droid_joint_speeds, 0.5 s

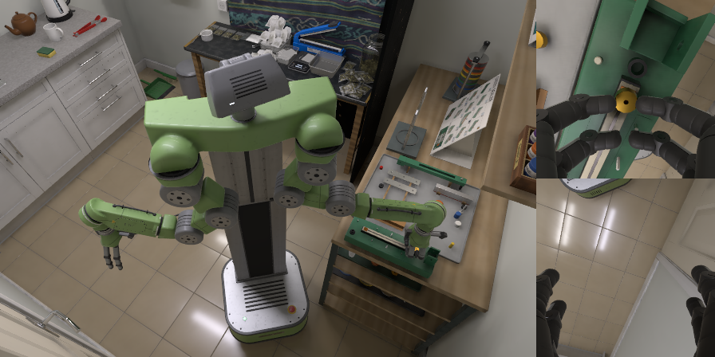R joints 101 -34 69 80 114 155 32, 21 -514 143, 0 0 -100, 95 -31 0, 126, tips 18 -74 147, 18 74 147, -18 74 147, -18 -74 147. L joints 72 -28 95 22 34 -107 123, 201 574 78, 1 1 -100, 95 -32 0, 16, tips 18 16 130, 18 -16 130, -18 -11 128, -18 11 128. Torso joints 787. Base. Camera 730 -35 1341, -61 8 -79, 17 98 -4

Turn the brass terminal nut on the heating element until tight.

[0.00, 0.00, 0.00, 0.00, 0.00, 0.00, 0.00, 0.00, 0.000, 0.000, 0.000, 0.000, 0.000, 0.000, 0.000, 0.000, 0.000, 0.000, 0.000, 0.000, 0.07, 0.14, -0.24, 0.19, 0.06, -0.13, -1.97, 0.99, 0.000, 0.000, 0.001, 0.000, -0.002, 0.001, 0.000, 0.005, -0.002, 0.000, -0.004, -0.001, 0.000, 0.000, 0.000, 0.000]
